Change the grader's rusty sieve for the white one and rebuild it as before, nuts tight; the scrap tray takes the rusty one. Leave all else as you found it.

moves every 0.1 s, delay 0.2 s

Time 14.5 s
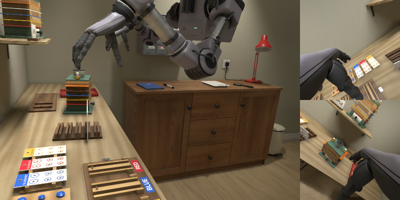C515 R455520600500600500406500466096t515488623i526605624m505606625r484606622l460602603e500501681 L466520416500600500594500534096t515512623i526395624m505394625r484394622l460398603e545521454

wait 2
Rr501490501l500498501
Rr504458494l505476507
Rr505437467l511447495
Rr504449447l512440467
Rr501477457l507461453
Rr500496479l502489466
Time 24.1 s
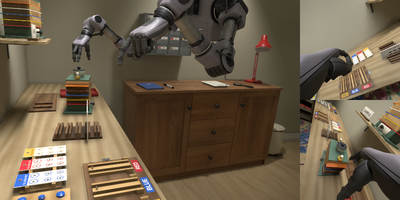C515 R405536595500600500466500406096t515488623i526605624m505606625r489540566l473538560e480524638 L497521431500600500588500547000t532422594i526390621m505460564r489462559l473464554e570521480

hold
hold
hold
hold
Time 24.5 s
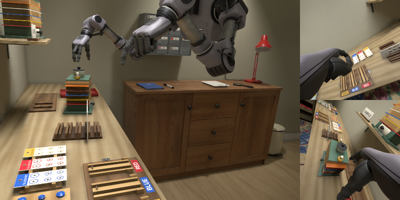C515 R405536594500600500466500406096t515488623i526605624m505606625r489540566l473538560e480524638 L497520430500600500588500547000t532422594i526390621m505460564r489462559l473464554e569521480

R503496482t500501500i500499500m500499500 L489509507501506500500
R505492465t500504501i500496501m500496500 L478519515503513501500
R506492455t500507501i499493501m500492500 L472522520504516501500
R508495450t500509501i499493501m500490500 L470523523504518502500
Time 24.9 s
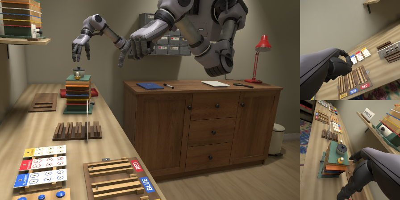C515 R406535587500600500466500406096t515489623i526604625m505605625r489540566l473538560e480524631 L492524434500600502592499539000t532422594i526390621m505460564r489462559l473464554e566522482

R509500450i499495500m500495500 L469523526504518503500
R509504451t500505500i500496500m500495500 L469523528504518504500
R508507456t500504500i500496500m500496500 L468522530503518504500
R506507466t500505500i500499500m500497500 L469520531503517505500
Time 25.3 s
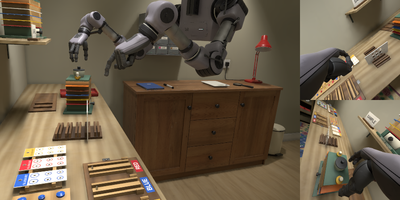C515 R409534566500600500466500406083t515498624i525596626m505596625r489540566l473538560e483521611 L479534445498600509599501512000t532422594i526390621m505460564r489462559l473464554e558524489

R504504481t500519501i499492501m500491500r500500498l500500498 L468519535503517506500
R501502493t499500500i500499500m500499500r500499500l500500499 L468519537503517507500
Rt500496500r500500501l500500501 L469517538503516507500
R500500501t500491499r500500501l500500501 L470515539503516508500
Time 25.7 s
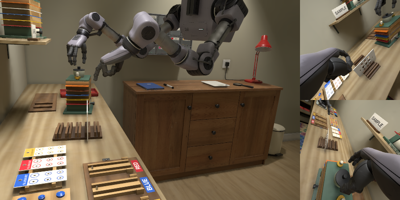C515 R410536556500600500466500406068t515508625i524591626m505590625r489540565l473538559e485520604 L464544463492599515598511483000t532422594i526390621m505460564r489462559l473464554e551525497

L471513540503515508500
L472512542503515508500
L472511544503515509500
L473509543503514510500
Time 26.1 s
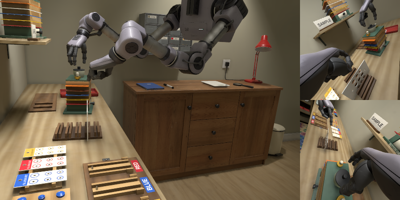C515 R411536556500600500466500406076t515502624i525593626m505592625r489540566l473538560e485520604 L453549479486597522591521464000t532422594i526390621m505460564r489462559l473464554e543525505

L474507545503513510500
L476506546502512510500
L477505546502512510500
L478503548503512510500
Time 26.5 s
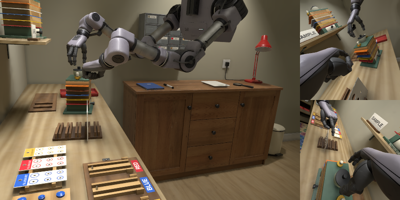C515 R410536556500600500466500406076t515502624i525593626m505592625r489540566l473538560e485520604 L440553502476592530576537446000t532422594i526390621m505460564r489462559l473464554e537523513

L480501548503511511500
L482501548503510511500
L485500542503508509500
L488499534502506507500
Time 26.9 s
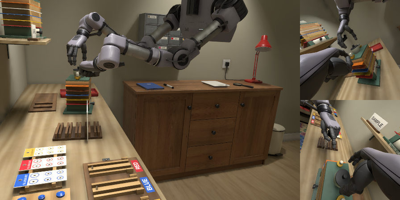C515 R410536556500600500466500406076t515502624i525593626m505592625r489540566l473538560e485520604 L433553521469587538561549438000t532422594i526390621m505460564r489462559l473464554e532521522

L493499519501504504500
L498500507
L500500500
hold
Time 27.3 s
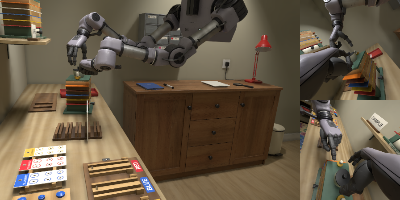C515 R410536556500600500466500406076t515502624i525593626m505592625r489540566l473538560e485520604 L429553531465584542554554435000t532422594i526390621m505460564r489462559l473464554e530520525

R500502500
R500513500500501500500
R500525500
R500529500
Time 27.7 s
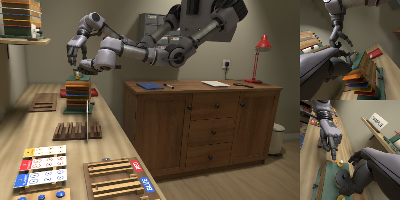C515 R410538556500600500465500406076t515502624i525593626m505592625r489540566l473538560e486521604 L429553531465584542554554435000t532422594i526390621m505460564r489462559l473464554e530520525

R499524500
R500513500
R500504500
hold
